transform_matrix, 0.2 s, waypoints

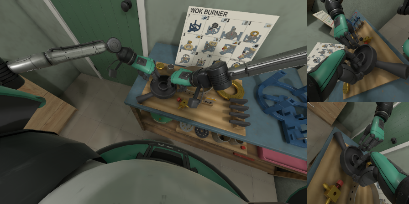R 411 -8 99, 22 0 -97, 35 93 8, 20, tips 15 30 124, 24 64 125, 6 65 125, -10 40 66, -21 39 60. L 439 125 98, 19 -14 -97, 1 99 -14, 20, tips 15 -29 124, 24 -64 125, 7 -64 125, -10 -40 66, -22 -39 59. Base. Head 14 57. Camera 104 17 512, 45 13 -88, 24 -97 -2
right matrix: -0.910 0.349 0.224 0.411 0.359 0.933 0.004 -0.008 -0.208 0.084 -0.975 0.099; gripper: 0.020; thumb: 0.015 0.030 0.124; index: 0.024 0.064 0.125; middle: 0.006 0.065 0.125; ring: -0.010 0.040 0.066; little: -0.021 0.039 0.060
left matrix: -0.982 0.012 0.187 0.439 -0.015 0.990 -0.142 0.125 -0.187 -0.143 -0.972 0.098; gripper: 0.020; thumb: 0.015 -0.029 0.124; index: 0.024 -0.064 0.125; middle: 0.007 -0.064 0.125; ring: -0.010 -0.040 0.066; little: -0.022 -0.039 0.059
base: 0.000 0.000 0.000
head: 0.248 0.998

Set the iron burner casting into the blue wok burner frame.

right matrix: -0.652 0.715 0.253 0.387 0.725 0.685 -0.069 0.010 -0.223 0.139 -0.965 0.097; thumb: 0.015 0.029 0.124; middle: 0.005 0.064 0.125; ring: -0.010 0.040 0.065
left matrix: -0.946 0.283 0.158 0.458 0.246 0.945 -0.215 0.123 -0.210 -0.164 -0.964 0.096; ring: -0.010 -0.041 0.065; little: -0.021 -0.039 0.060
